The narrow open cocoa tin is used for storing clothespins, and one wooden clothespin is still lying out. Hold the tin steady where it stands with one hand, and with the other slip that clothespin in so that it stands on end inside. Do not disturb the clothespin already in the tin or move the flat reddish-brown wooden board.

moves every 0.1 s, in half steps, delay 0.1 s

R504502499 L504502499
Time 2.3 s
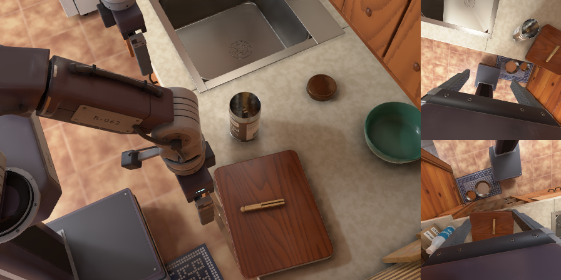C562 R480691323500600500457500590110e427592318 L449682401500600500542500409110e391594400

R504506501498500500500 L508506501498502500500
R506512503496500499500 L514516504496504499500
R507524507490500499500 L527532510492510497500
R511536510482500495497 L540548516487518492500
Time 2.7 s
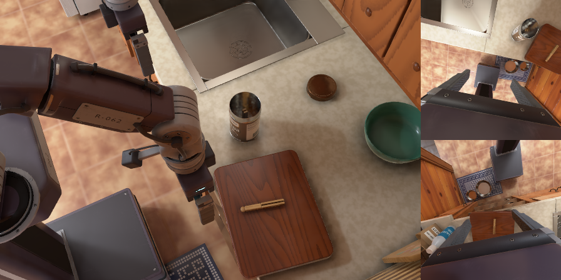C562 R481692323501600498457502590110e427592318 L450684401501600498540498409110e392594400

R516548513477500489500 L552562520482524485500
R518554517476498482490 L559572523477530480500
R520558517477498478500 L562576521475534474500
R522558517477496474487 L564576517474534468500
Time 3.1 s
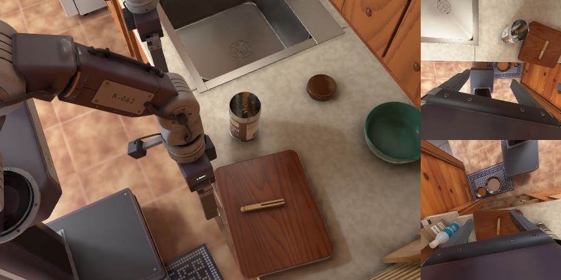C562 R483702326510598481458521588097e431595324 L461698406509598482521481404110e400600406

R526556516482496471500 L565572514477534462500
R526554516489496468486 L563570513480534457500
R526552516496496469500 L561564509483534453500
R526550516502496470487 L558560506483534451500
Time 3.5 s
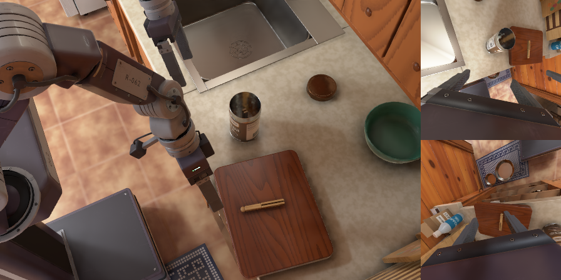C562 R488714330530591471462540584070e435600333 L473713408527589462489464407110e408611416

R528548514508498471500 L554554502485532449500
R528546514514502474490 L553550500489528448500
R526544514518504476500 L551546495492526446500
R527542510521506479497 L546542491494526447500
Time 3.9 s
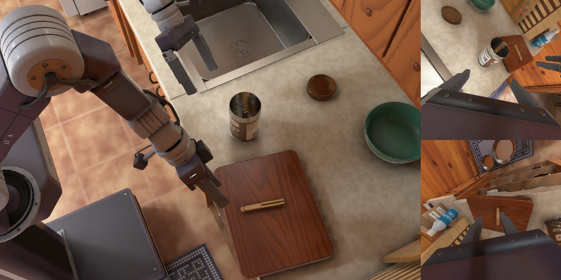C562 R492724333547585476470541586047e441606338 L483724409545571446456466417110e415626426

R527540508525510481500 L542538488498524447500
R527536506527512484500 L537534485501522450500
R525530506526512488500 L531528484502518456500
R522526503524510489500 L527520484502514462500
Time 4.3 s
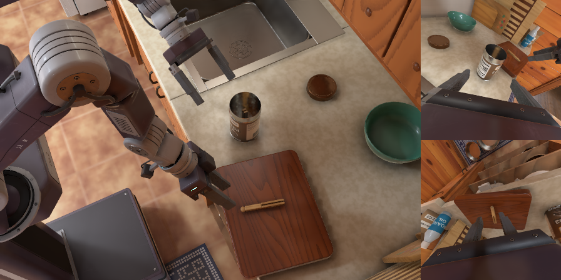C562 R497732336556582487481528594044e447613338 L491731406557552436432485428110e418644431

R518520501517508492500 L520514487502510472500
R512514498513506496500 L514510490503506480500
R510506497 L507506493501504490500
R506504499502502498500 L505504497501502496500
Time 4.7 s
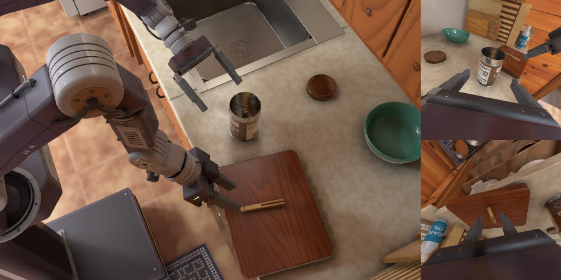C562 R499735336558581493487518598044e451618337 L494734404561543433426500433110e419654432

R504502499
hold
hold
hold
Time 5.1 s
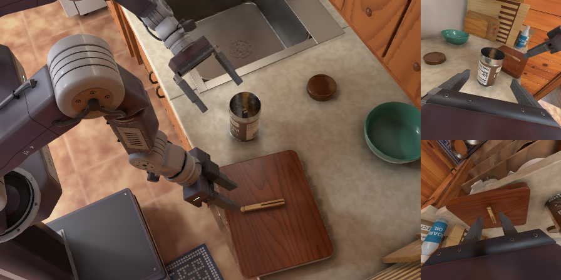C562 R500735336559580493488517598044e451618336 L494734404561542433426500433110e419655432

hold
R505504497 L504504499
R507504497 L506504499
hold
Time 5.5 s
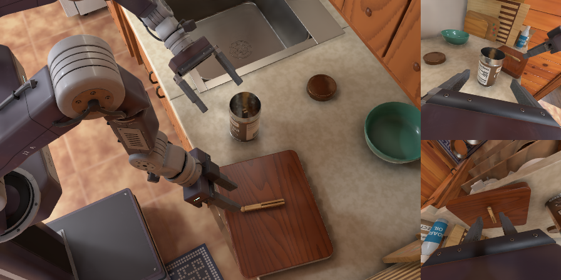C562 R500735336559580493488518598044e452618336 L494734404561542433426500433110e419655432

hold
hold
R509512495 L518514486500498500500
R519522495500498502489 L532526474
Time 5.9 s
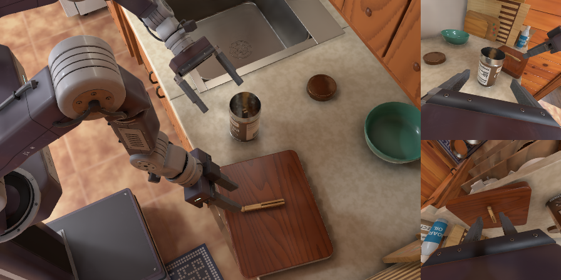C562 R500735336559580493488518598044e452618336 L495734404561542433426500433110e419656432

R527532494500496502500 L546536460500496500500
R529536492502496502486 L553538453500496500490
R529536492502496500500 L554534451500496500500
R527534496 L549526455500496500489
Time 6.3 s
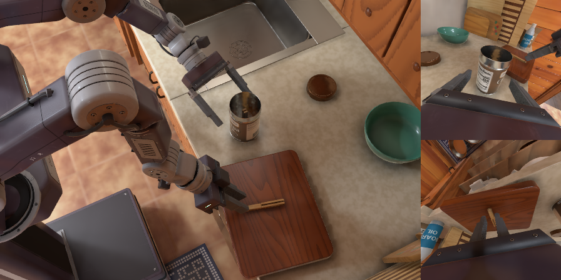C562 R505742334558581494486517597023e455624334 L504741395562542434427500432100e421665425

R521528497 L540516463
R514520498 L530508474
R510512499 L520504487
L511504494
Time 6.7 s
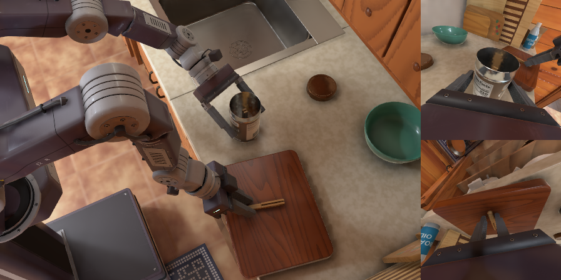C562 R509747334559581495485517597023e459629333 L510743389563542435428500431092e421675419

L506504499
R502502498500500500492 L504504501500500500488
hold
hold
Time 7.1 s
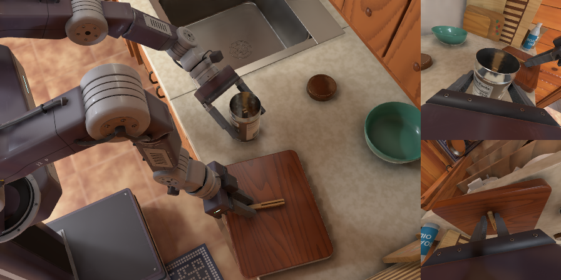C562 R509747334559581495485517597021e459630333 L511744388563542435428500431080e421676419

hold
R504504501500500500493 L506502499500500500493
hold
hold
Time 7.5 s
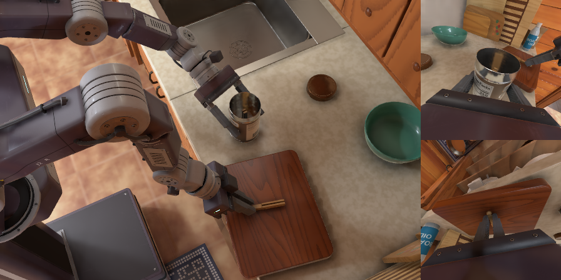C562 R509747334559581495485517597012e459630333 L511744388563542435428500431077e421676419

hold
R502504498500500502496
hold
L506504501
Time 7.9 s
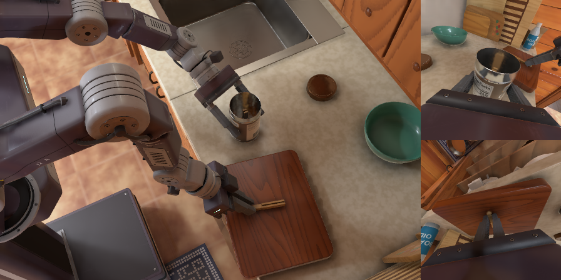C562 R509747334558581495485517597011e459630333 L511744388563542435428500431078e421676419

L506504501
L506504501
hold
hold
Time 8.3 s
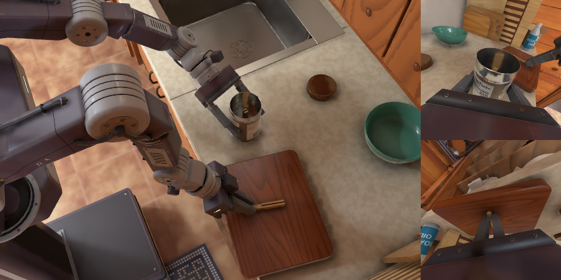C562 R509747334558581495485517597011e459630333 L511744388563542435428500431078e421676419

R504498501500500500500
R504490501
R504474501496494499500
R504460503492484499500
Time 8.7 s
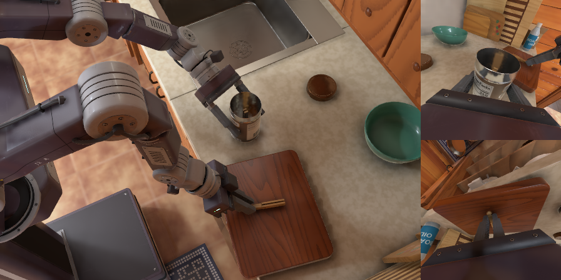C562 R509745334559581495484517597011e458629333 L511744388563542435428500431078e421677419

R505450509484472500500
R506444513474458498500
R505440521468448497500
R506438527462440496500
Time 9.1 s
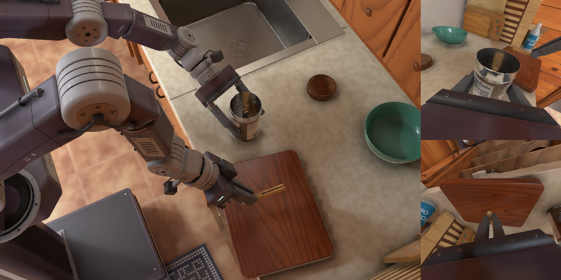C562 R509733336561580498462531587011e454620332 L511744388563542435428500431078e421677419

R505440533458434494500
R506442539457432492500
R506444543453430491500
R507448548449428488500
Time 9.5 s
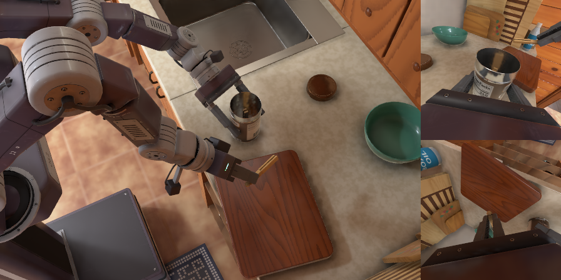C562 R509720344564577504431555547011e447610333 L511744388563542435428500431078e421677419

R507454552447426486500
R508458556447426486500
R507460560446426484500
R507464562444426482500
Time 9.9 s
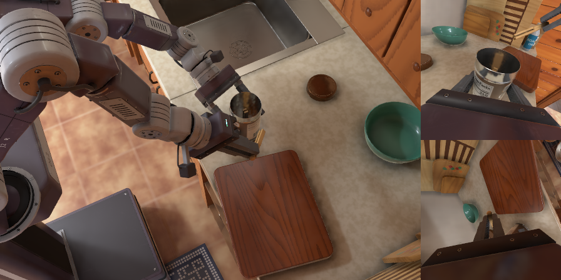C562 R510710355568573510429568484011e440604335 L511744388563542435428500430078e421677419

R507470564444428480500
R507474566445430478500
R507478566445434478500
R507482566445436478500
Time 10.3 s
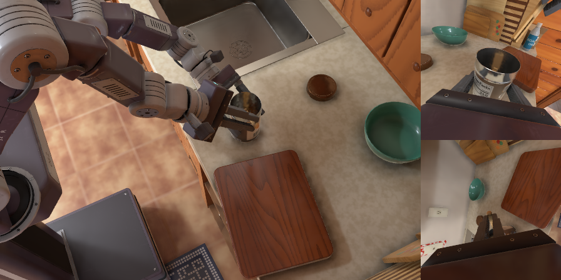C562 R511703369571568518463558427011e436603339 L511744388563542435428500430078e421677419

R507486566447440476500
R505490563451442477500
R505496559455450477500
R506500555460456480500
